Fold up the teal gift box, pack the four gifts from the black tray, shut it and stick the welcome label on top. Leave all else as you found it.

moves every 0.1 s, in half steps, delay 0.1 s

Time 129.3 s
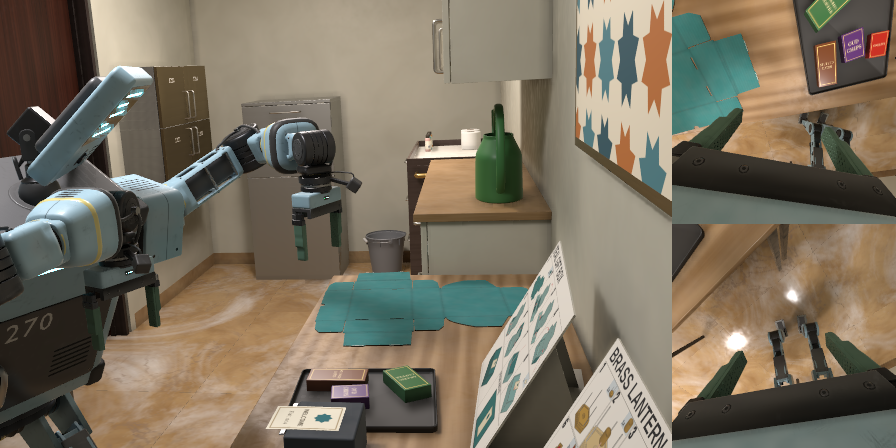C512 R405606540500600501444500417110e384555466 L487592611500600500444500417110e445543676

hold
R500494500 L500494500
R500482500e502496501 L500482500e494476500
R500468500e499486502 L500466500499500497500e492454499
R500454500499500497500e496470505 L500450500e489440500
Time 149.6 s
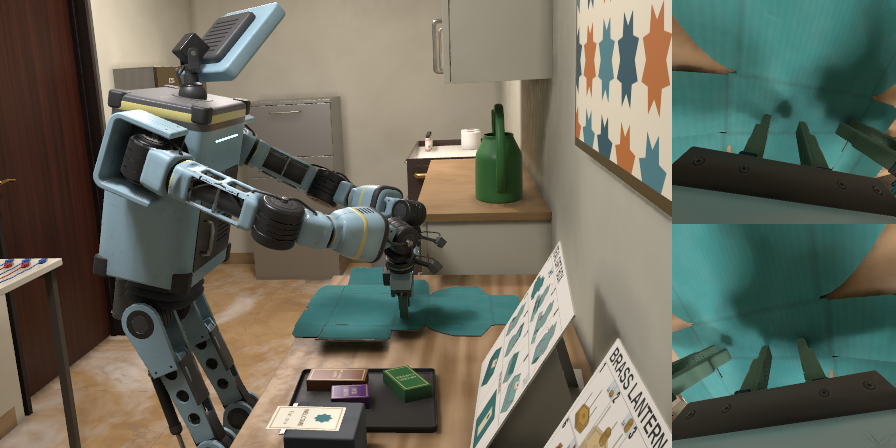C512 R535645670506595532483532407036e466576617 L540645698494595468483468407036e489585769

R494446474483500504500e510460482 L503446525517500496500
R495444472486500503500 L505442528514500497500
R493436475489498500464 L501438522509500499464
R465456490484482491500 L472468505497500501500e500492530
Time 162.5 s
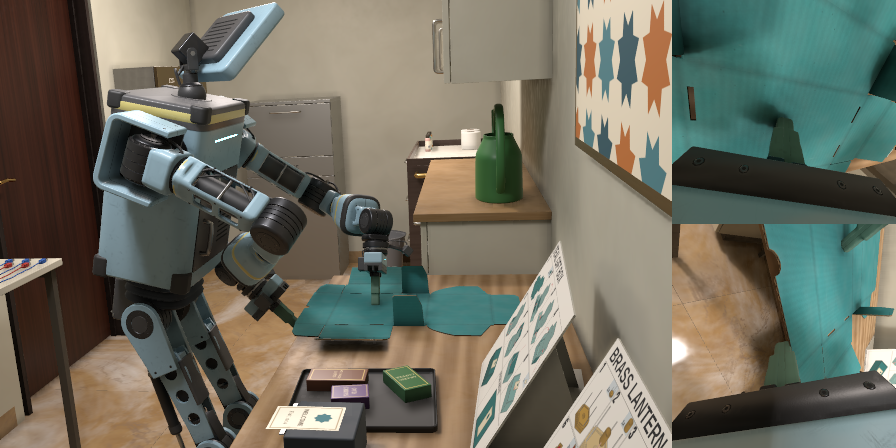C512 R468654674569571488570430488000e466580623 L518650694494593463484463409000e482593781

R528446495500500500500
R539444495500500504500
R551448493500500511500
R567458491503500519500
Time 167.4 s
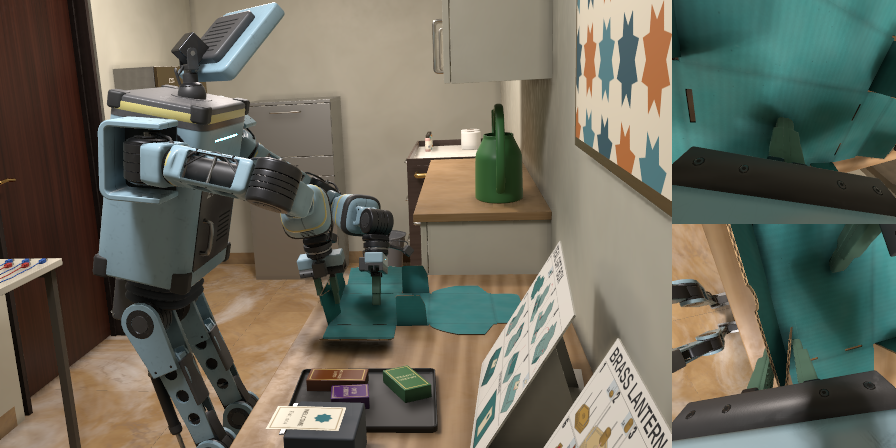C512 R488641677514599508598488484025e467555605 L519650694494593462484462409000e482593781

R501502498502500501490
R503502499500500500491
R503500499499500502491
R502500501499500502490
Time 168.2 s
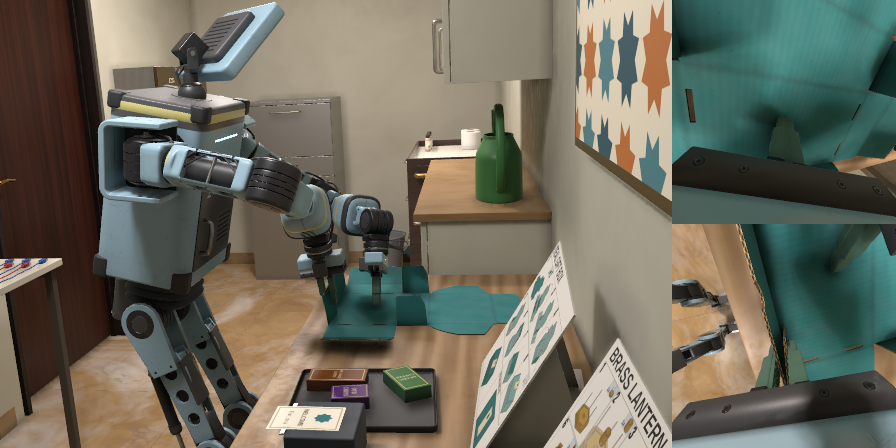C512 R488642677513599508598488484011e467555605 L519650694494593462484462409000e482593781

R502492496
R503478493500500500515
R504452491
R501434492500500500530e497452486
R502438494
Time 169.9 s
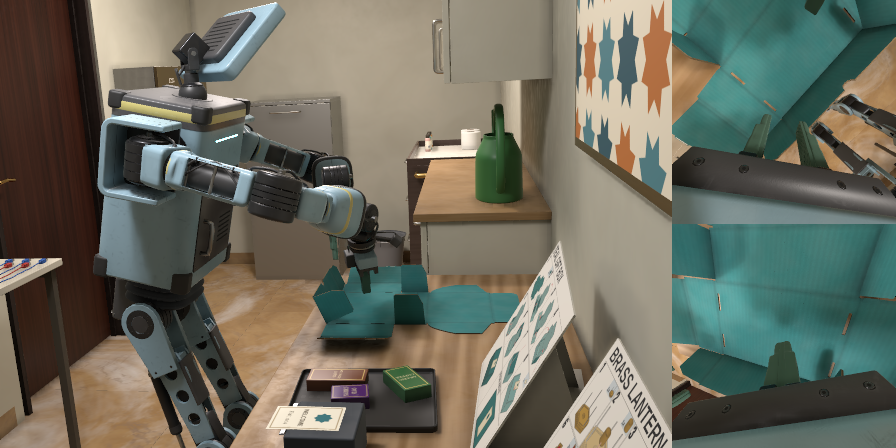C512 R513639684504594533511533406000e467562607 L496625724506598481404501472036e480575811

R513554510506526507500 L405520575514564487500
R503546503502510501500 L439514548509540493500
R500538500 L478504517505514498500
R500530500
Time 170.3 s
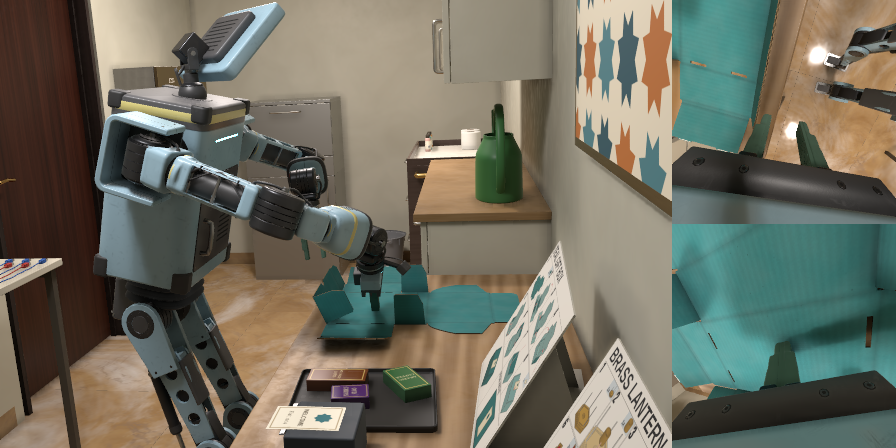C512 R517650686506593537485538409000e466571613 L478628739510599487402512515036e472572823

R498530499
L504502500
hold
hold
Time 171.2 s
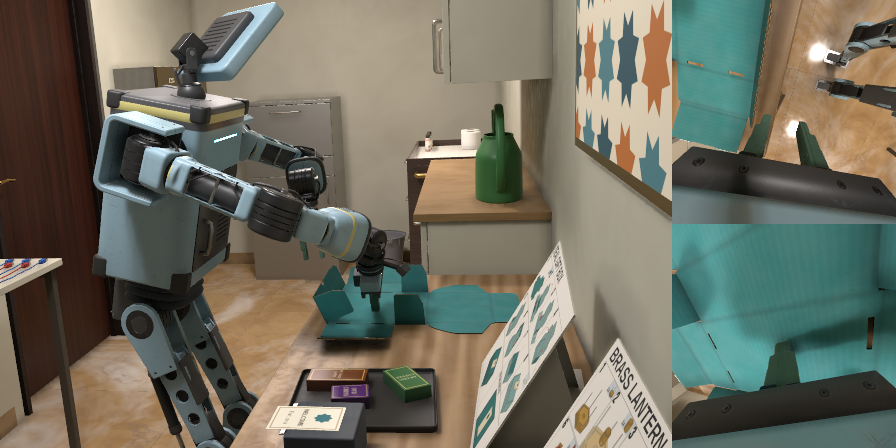C512 R517650686506592538485538409000e466571613 L478628739510599488402512516036e472572823

hold
L504530506
L507558509500498500500
L521564507
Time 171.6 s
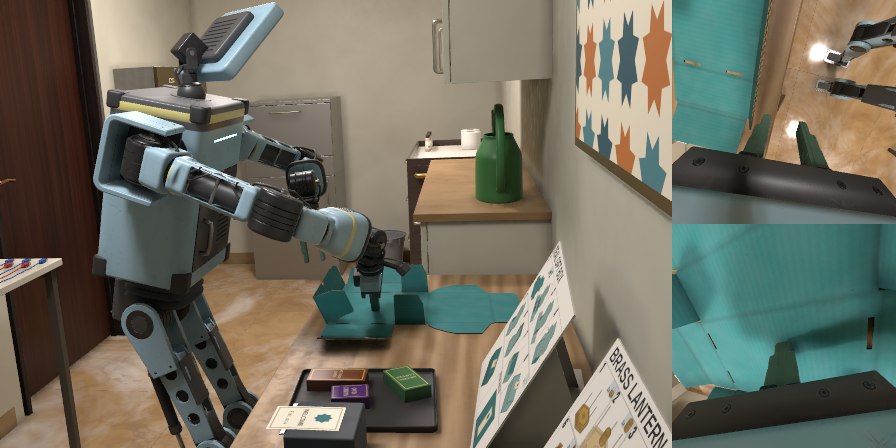C512 R517650686506592538485538409000e466571613 L478633739510599488402512516036e472573823

L538554498498498499506e500510494
L548532494
L554510490500500500518
L557498483
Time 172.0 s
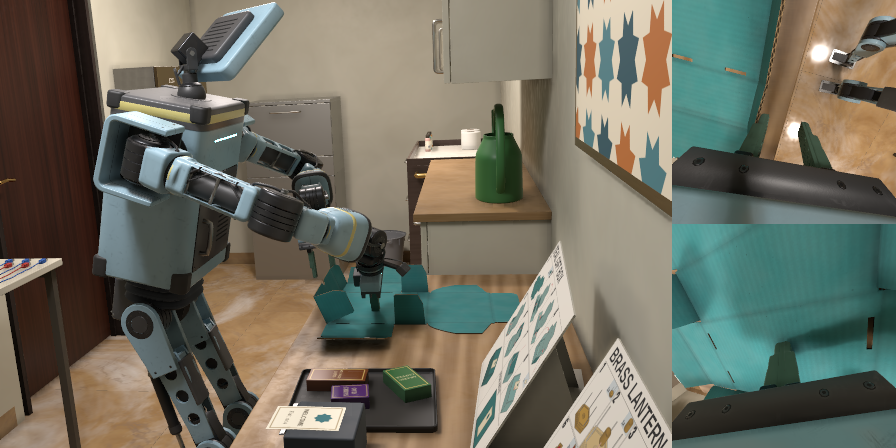C512 R517650686506592538485538409000e466571613 L486641739511599488402513514048e471576822

L553500472501500503516
L548500453
L537496442
L520494437499500497500
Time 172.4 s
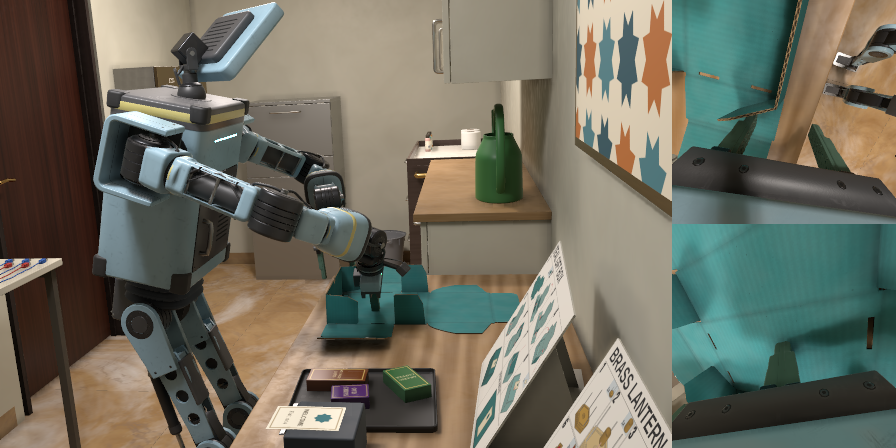C512 R517650686506592538485538409000e466571613 L495641732510599488402511514071e477577815

L505498437
L497500440
L496502448500500500476
L491502459
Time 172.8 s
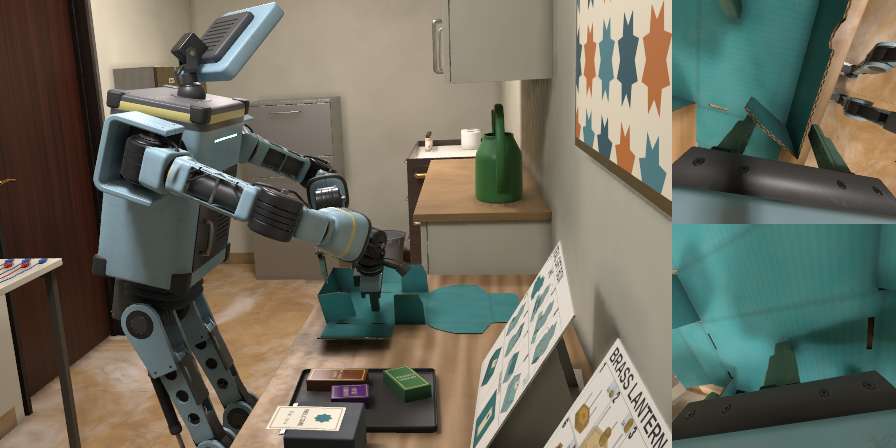C512 R517650686506592538485538409000e466571613 L496640720511599488402512514072e482580803

L488502471500500500460e509504473
L490504483499500502464e506500485
L498502490499500502490
L502502496500500500490
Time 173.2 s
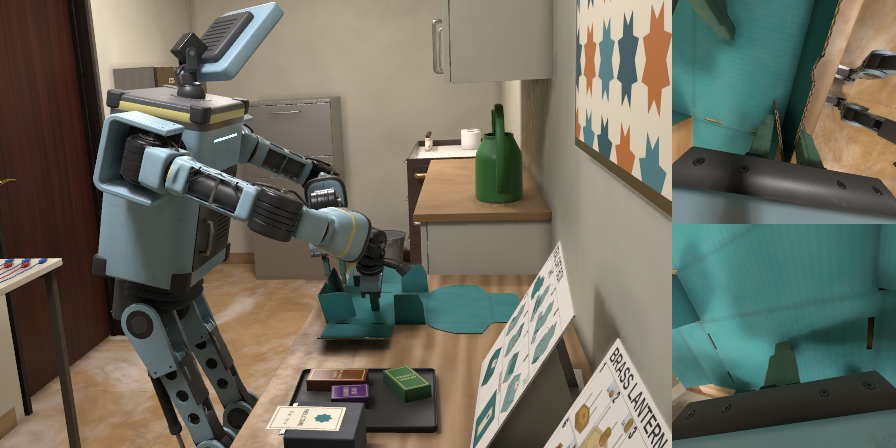C512 R517650686506592538485538409000e466571613 L494640714511599488402512514028e484582797

L503502499500500500477
hold
hold
hold
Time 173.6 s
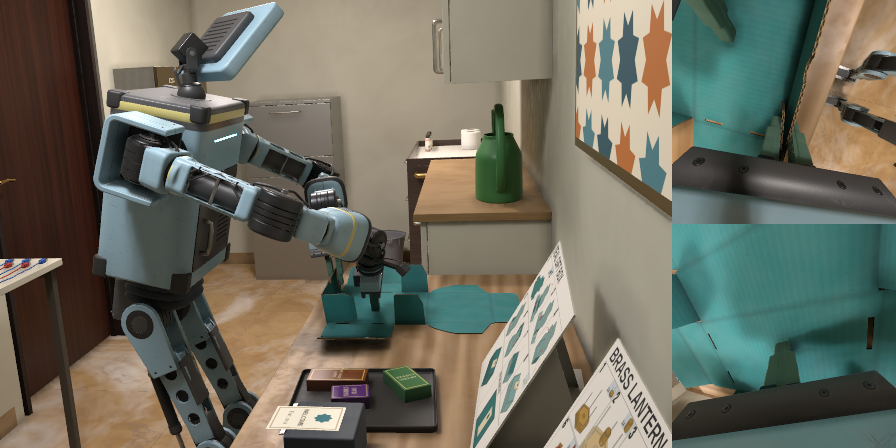C512 R517650686506592538485538409000e466571613 L494640713511599488402513514010e484582797

L501500503
L502492505499502502496
L504478506499502502515
L503452508
L503432508499500502535
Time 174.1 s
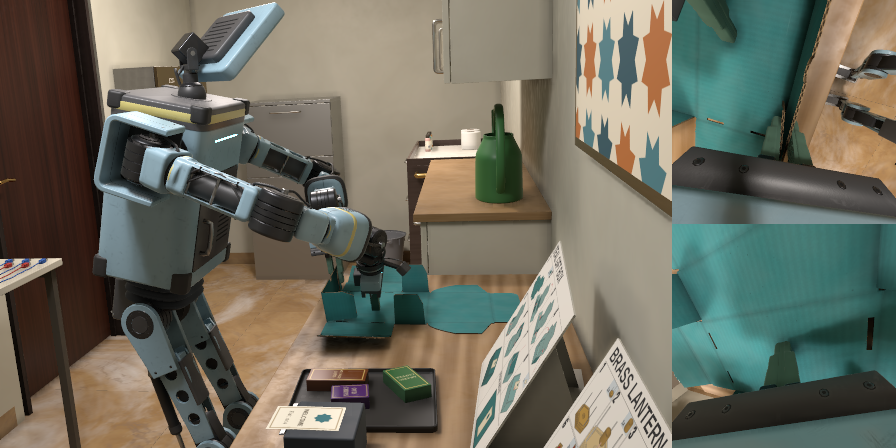C512 R517649687506592539485539409000e466571613 L494638714512599488402513515010e485581797

L501428507
L508434508500496504525
L538452507499470508500
R507482509503500499510 L502516501500502500500
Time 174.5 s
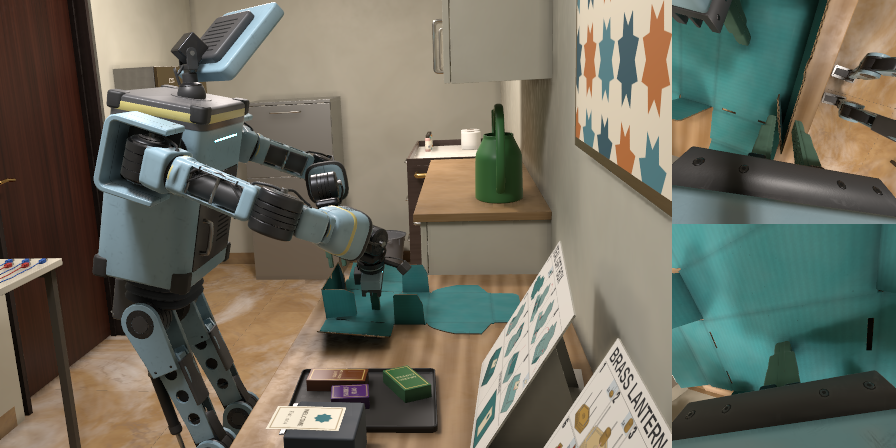C512 R517650686505592538484539409000e466571612 L496626715512599489401513511031e486576798

R509472510505500498505
hold
hold
hold
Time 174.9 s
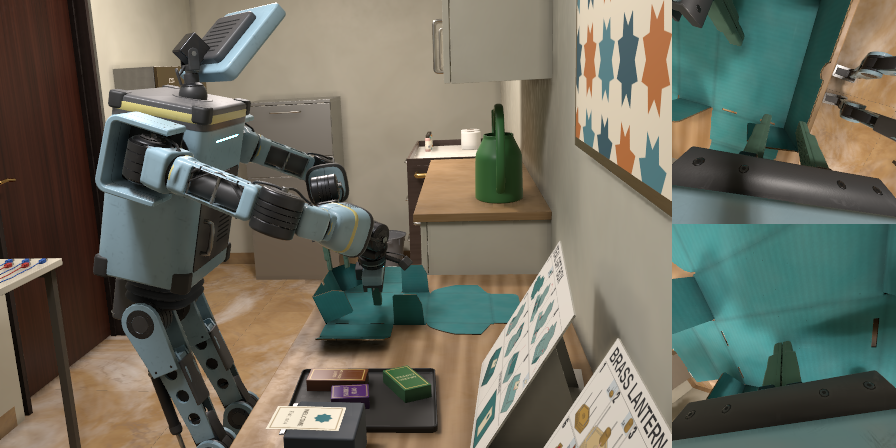C512 R519646687506591540484541410000e466570612 L495630715512599488402514514035e486578798

hold
hold
hold
L493536471500500500540
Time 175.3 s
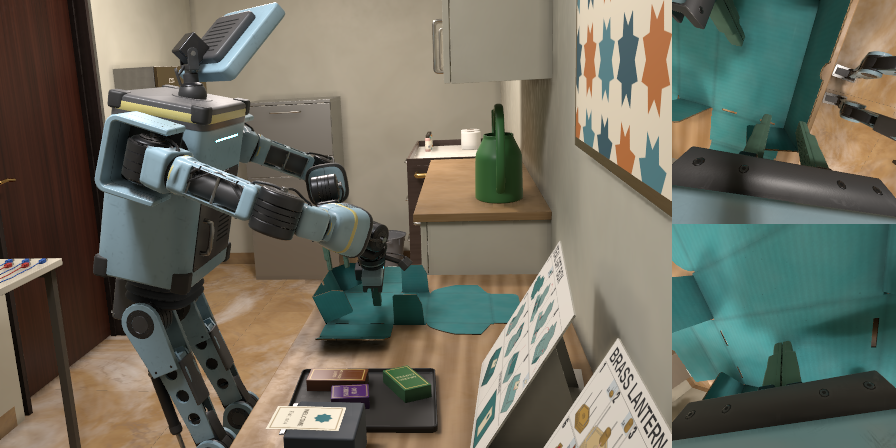C512 R518646687507591540485541410000e466570612 L495630715512599488402513514035e486577798

L490564446500496500500
L515552454501476503500
L551518482500454506486
L580492506499436508500
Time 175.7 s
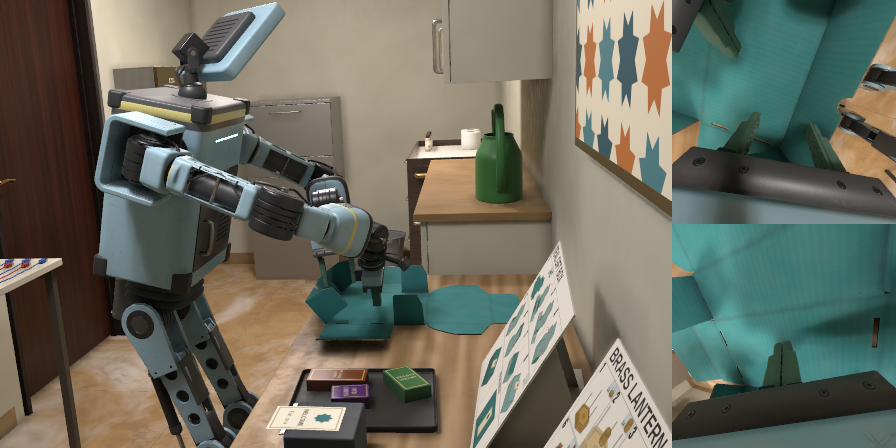C512 R518646687506591540485541410000e466570612 L497639707512599490401512502070e486583790

L593480516501426509500e511486485
L601476519501424507500
R497506501499500502500 L601474519501424507500
R489518500496500500500 L598476520501422509500
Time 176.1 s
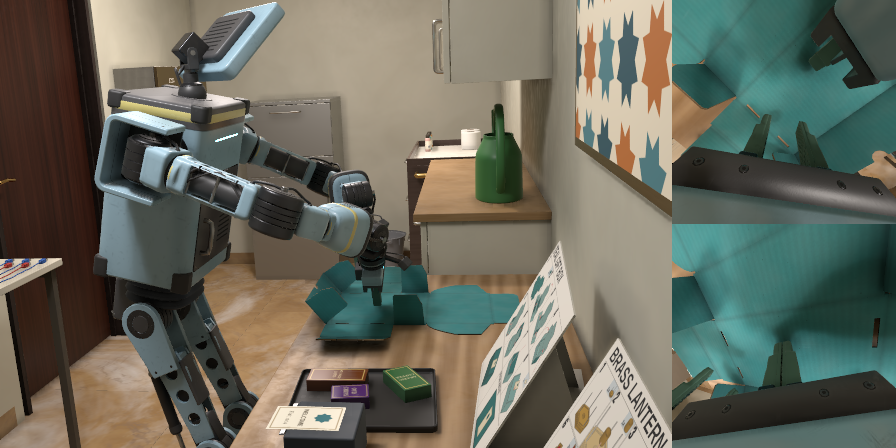C512 R518646687507591540485541410000e466570612 L515635709510599495410507457035e488581786

R484528502494498500500 L600474520501422509500
R487530501496498500500 L600474520501424509500
R496526500497500501500 L596476519501426507500
R496526500 L583498515502436505500
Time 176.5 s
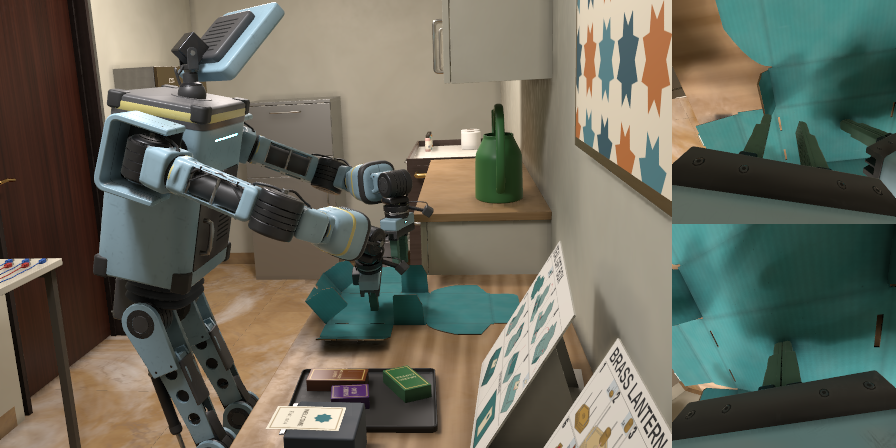C512 R516650687507593537486538409000e466571613 L539628714503600500455501411035e492577778

L567518511500450504500
L541518506499472502500
hold
L504500502501500498500
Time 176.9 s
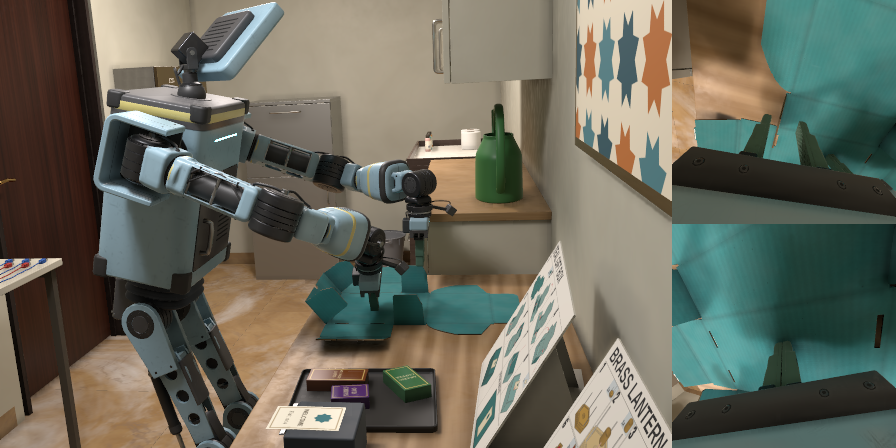C512 R516650687506593537485538408000e466571613 L550630716499600500484500401035e494574768

hold
L504504500501500498497
L504520500
L504538500500502500497
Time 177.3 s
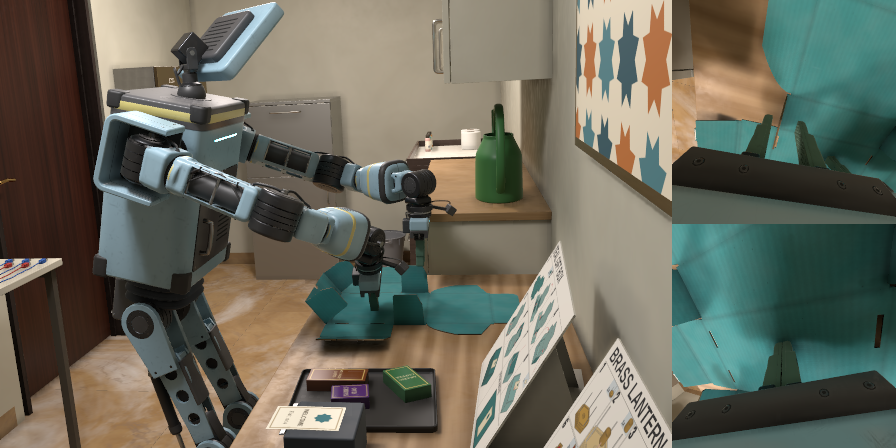C512 R516650687506593537486538408000e466571613 L551630717500600500484500401032e494574768

L504548500
L505544498500500500497
L503526499
hold
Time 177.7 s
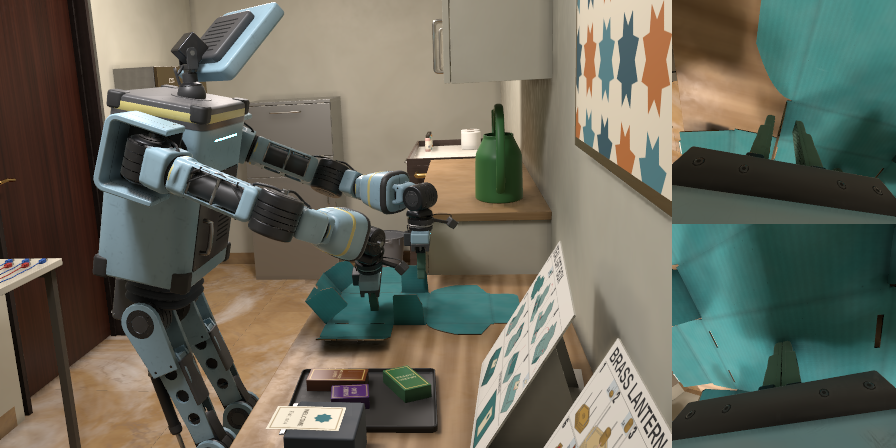C512 R516650687506593537485538408000e466571613 L551639716500600501484500401026e492577765

L504502502
L504502502500500500497
hold
L502500501500500500497
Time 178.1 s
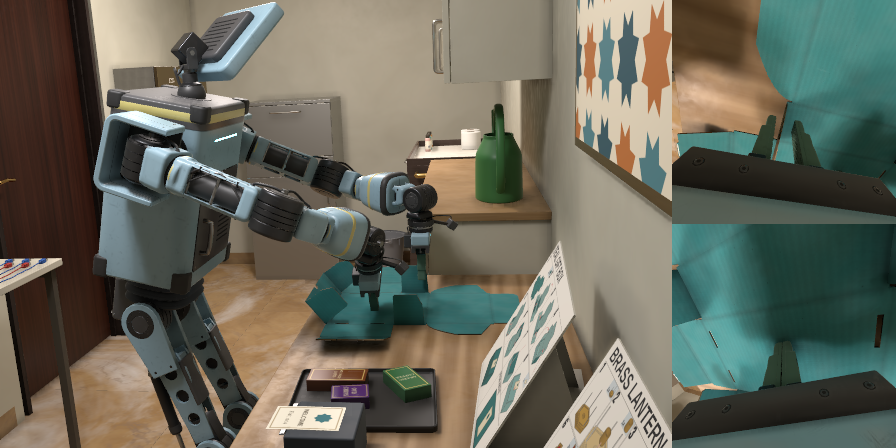C512 R516650687506593537485538408000e466571613 L551640716500600501484501401023e492577765

hold
L502500501500500500497
hold
L503502499500500500497
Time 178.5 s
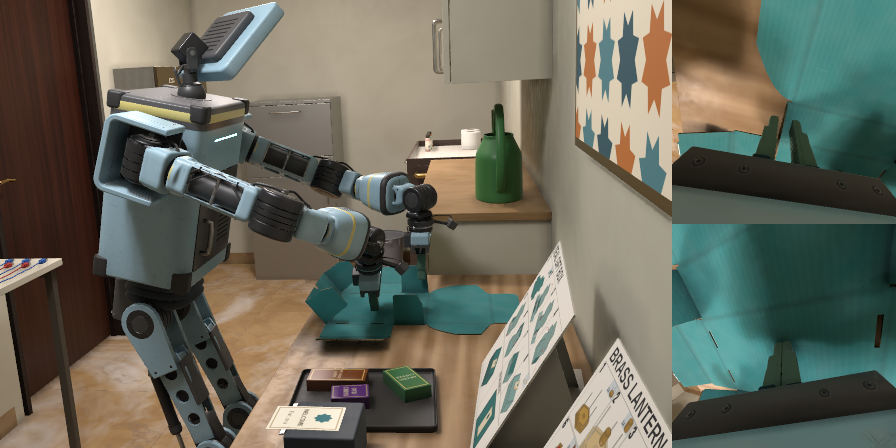C512 R516650687506593537485538408000e466571613 L551640716500600501484501401017e492577765

hold
L503502499500500500497
L502500501
L502500501500500500497
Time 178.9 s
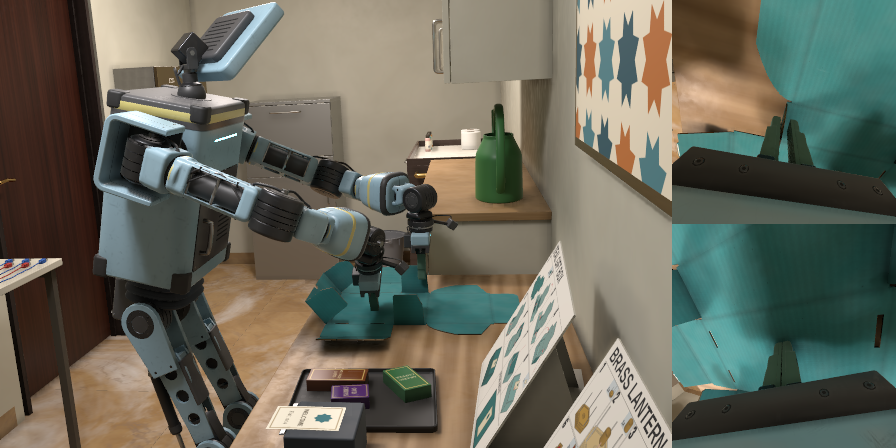C512 R516650687507593537485538408000e466571613 L551640716500600501484501401011e492577765

hold
L502502501500500500497
hold
L501500503500500500500e503494508
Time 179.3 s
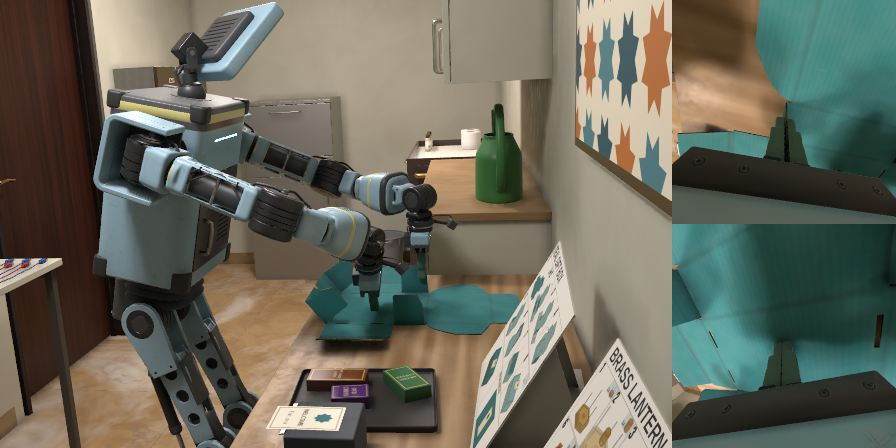C512 R516650687507593537485538408000e466571613 L551640716500600500484500401002e492577765

L492492503500500496500
L481482505498500488500
L465472507498500484500
L451470508498500480500
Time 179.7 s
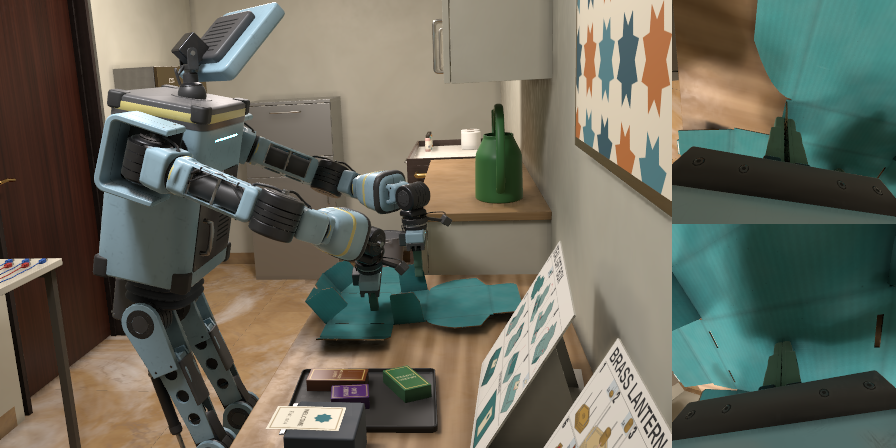C512 R516650687506593537486538408000e466571613 L549638717505600499484500401003e492578771

L440476509497502477506
L430484507495504476500
L425502508495504476500
L428518506496502479500
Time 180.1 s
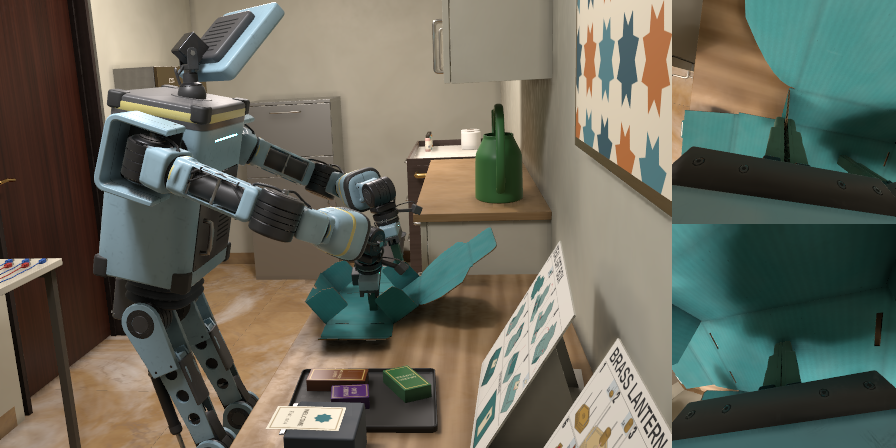C512 R516650688506593537486538408000e466571613 L536633720528596497485501401003e487582788

L435534505496504483500
L446544505498504488500
L462546503500504496500
L478540500e491510505
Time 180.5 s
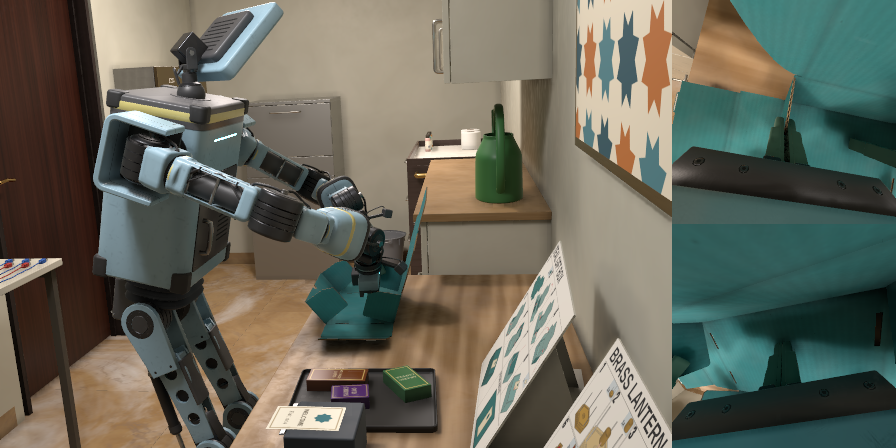C512 R516650688506593537486538409000e466572614 L524638721542591494485500401003e480588798

L490530498
hold
hold
hold
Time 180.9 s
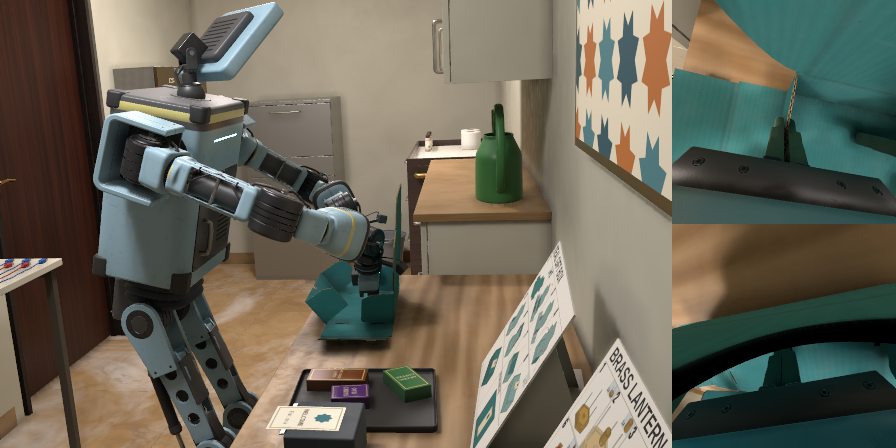C512 R516650688506593537486538409000e466572613 L522640722541591493485500401002e478589799

R490474487494498498540e501470481 L502516496501502503490
R477428477489494491540e503436458 L499520497
R473402460477498477540e498414447 L498518499
R466410442465502466530e493416449
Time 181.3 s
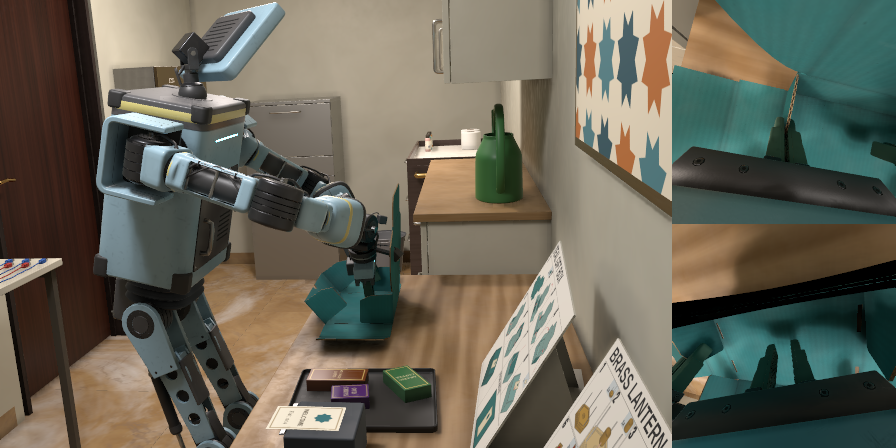C512 R513640685510594532490533406027e466565609 L522641721542590493484500401002e478589799

R461430427457506458500
R453454415457510458500
R449498426466510466500
R446544447478508475500
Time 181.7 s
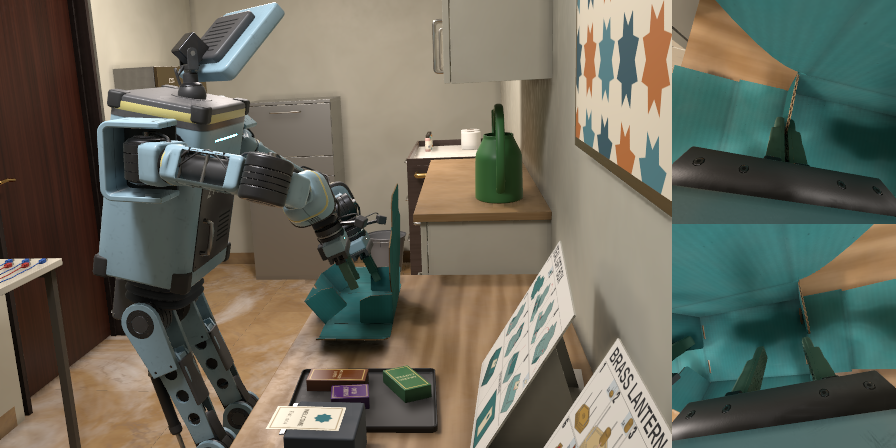C512 R505628671536593506491509401050e464551599 L522641721543590493484500401002e478589800

R453576473488504488500e492550503
R466586492495502496500e496552514
R489574500
R510556498
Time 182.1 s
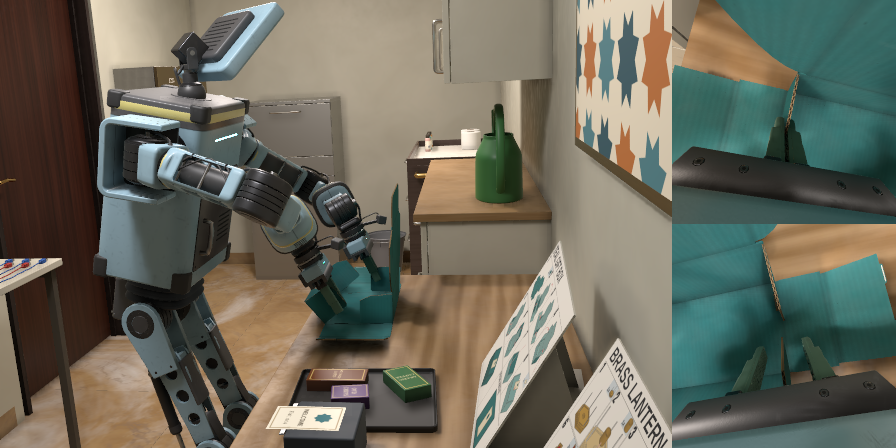C512 R494643664546588494488500401050e462560598 L522641721542590493484500401002e478589800

R528530495
R540516493500500500486
R547518492
R551520491e512500514
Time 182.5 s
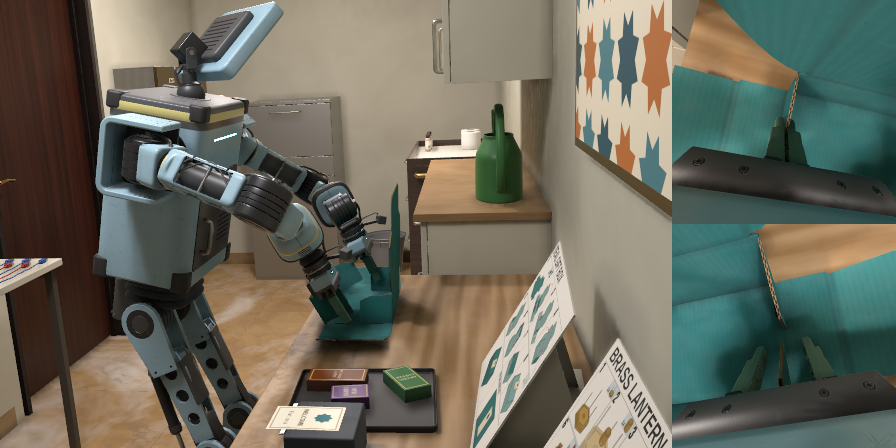C512 R500647664546588495488500401050e461563600 L522641721543590493484500401002e478589799

R549522492498500499500
R544520493498500499464
R528512495
R514506497
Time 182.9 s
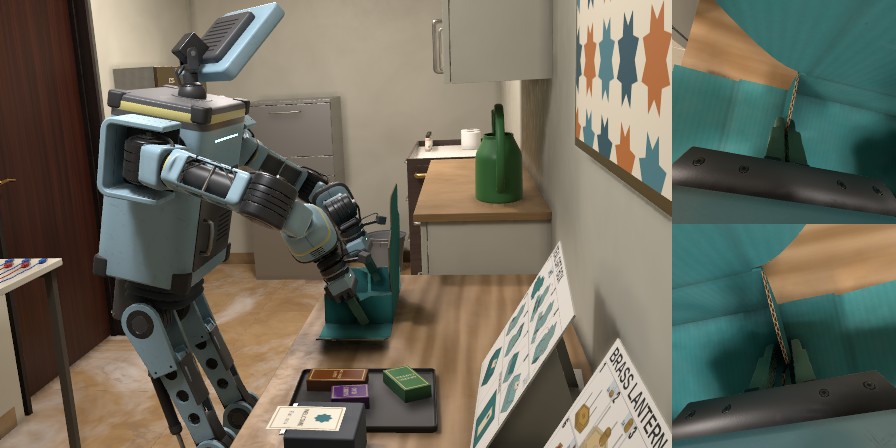C512 R510649662545589495488500401015e464562602 L522641721543590493484500401002e478590800

hold
hold
hold
L498516499502502505524
hold
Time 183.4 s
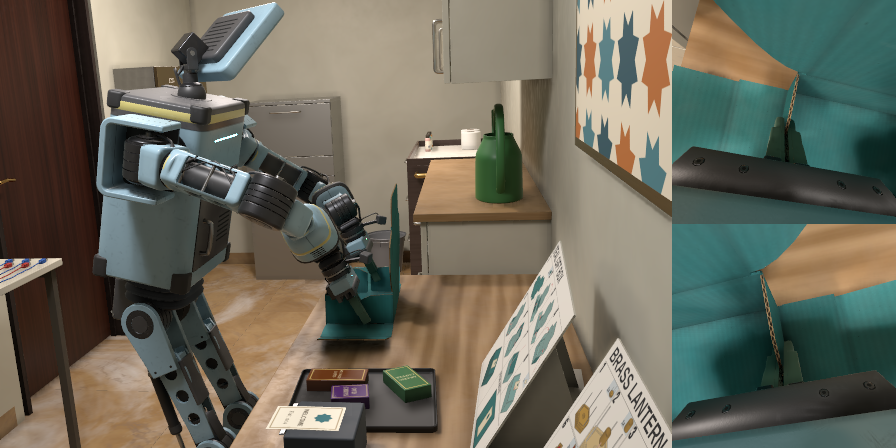C512 R511649662545589495487501401003e464562602 L522641721543590493485500401002e478590800

hold
hold
L503498499
L500460500
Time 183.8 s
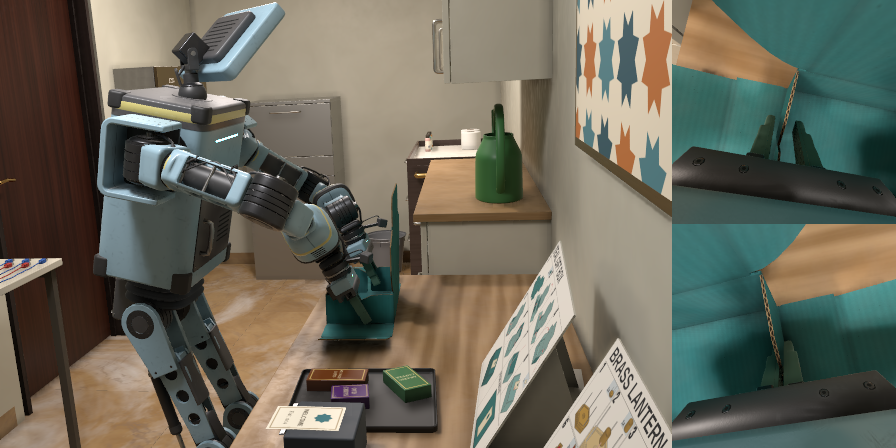C512 R511649662545589495488501401003e464562602 L521643721541591493484500401026e478590799

L501414503499500502500
L499408519495500511500
L493436543488502523500
L490470570481502535500
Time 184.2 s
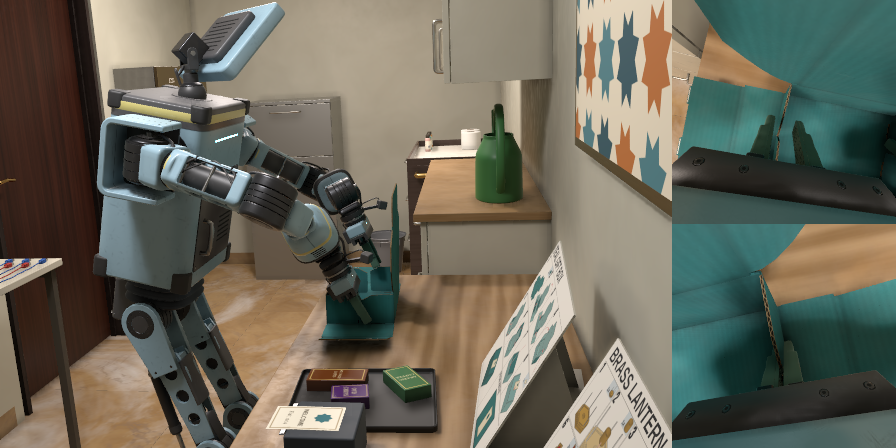C512 R511649662545589495488501401003e464562602 L521629723538592492484498401026e480585802

L488494590473502543474e458462593
L487510599471502544500
L488518599470502540500
L496534598472502530500
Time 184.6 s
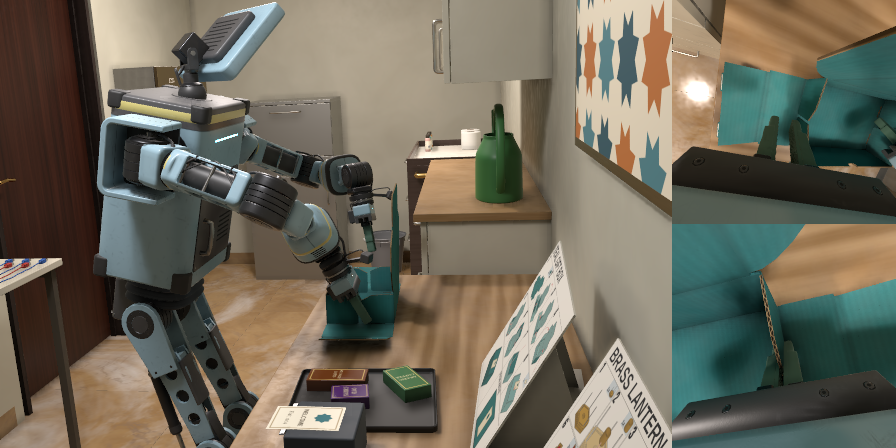C512 R511649662545589495488501401003e464562602 L519625738515596478484480403016e472577820

L503550595474502520500
L507566592476502511500
L508572588478500506500
L507550560486500503500
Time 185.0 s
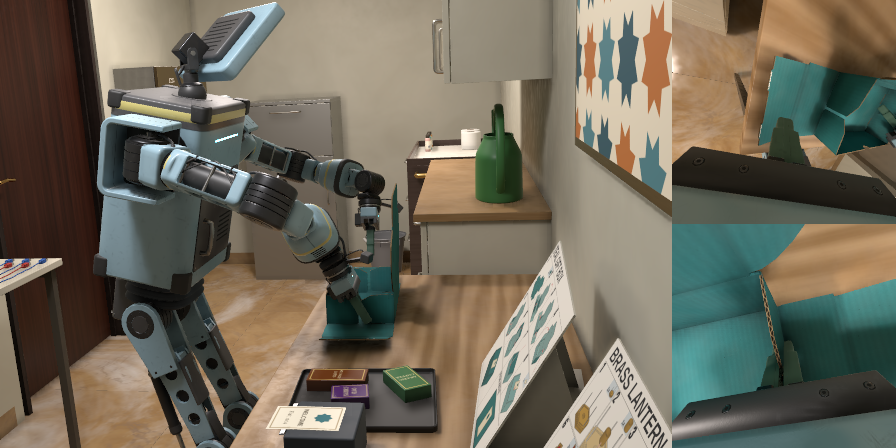C512 R511649662545589495488501401003e464562602 L519635761495590456489456411000e461575831

L503520523
hold
hold
L500502500
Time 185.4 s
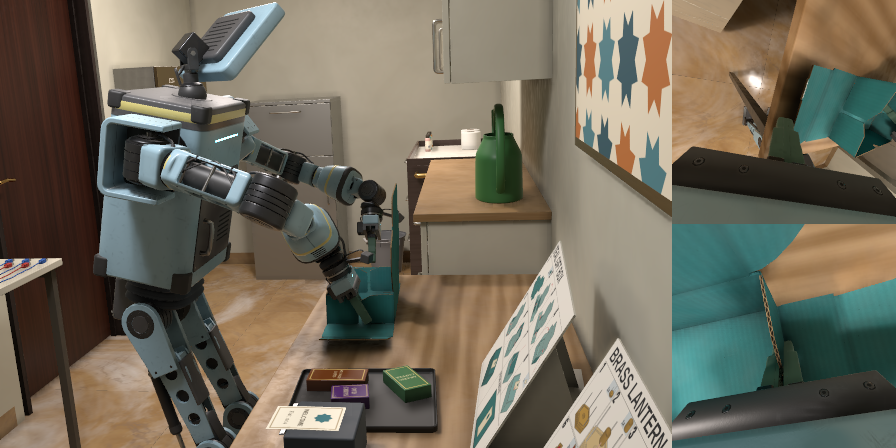C512 R511649662545589495488501401003e464562602 L520642768494587450489450414000e458576833

hold
hold
L496502498
hold
hold
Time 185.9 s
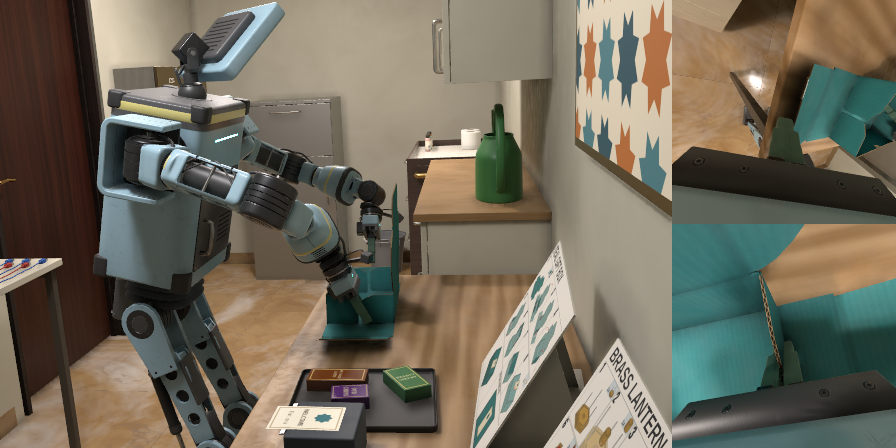C512 R511649662545589495488501401003e464562602 L519642768494587451489450414000e458576833

hold
L502530496493500501500
L502552490488500502500
L500542480490502502500
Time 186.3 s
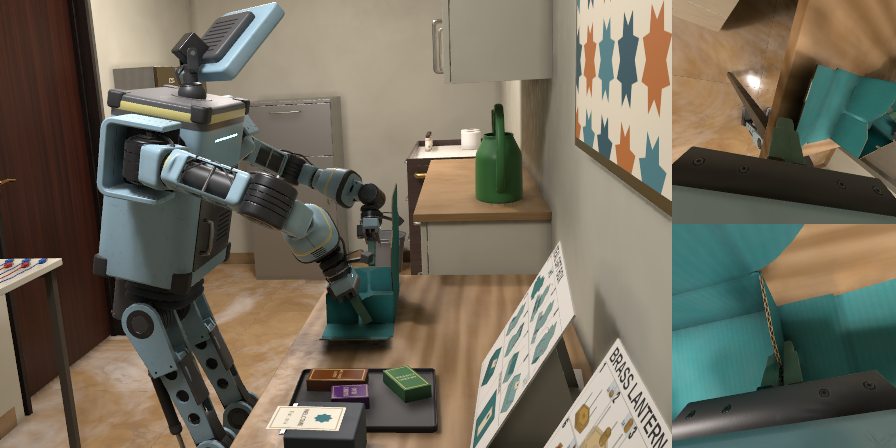C512 R511649662545589495488501401003e464562602 L519646768493585448489448415000e457577832

L500514474494500500500
L497498466
L494494463
L496498459
